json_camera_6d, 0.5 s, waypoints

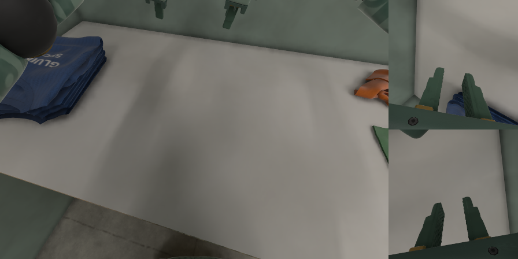R 92 -297 471, -10 19 98, 22 -95 21, 27. L -93 -339 495, -18 7 98, -22 97 -11, 27. Base. Head 0 54. Camera 1227, 0 -58 -81
{"right": {"position": [0.092, -0.297, 0.471], "rotation": [-0.970, -0.237, -0.054, 0.221, -0.953, 0.208], "gripper": 0.027}, "left": {"position": [-0.093, -0.339, 0.495], "rotation": [0.960, 0.230, 0.157, -0.216, 0.971, -0.105], "gripper": 0.027}, "base": [0.000, 0.000, 0.000], "head": [-0.001, 0.948]}

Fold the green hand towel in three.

{"right": {"position": [0.093, -0.297, 0.471], "rotation": [-0.970, -0.237, -0.055, 0.221, -0.953, 0.208], "gripper": 0.027}, "left": {"position": [-0.092, -0.339, 0.494], "rotation": [0.960, 0.231, 0.158, -0.216, 0.971, -0.104], "gripper": 0.027}, "base": [-0.041, -0.132, -0.067], "head": [-0.001, 0.950]}
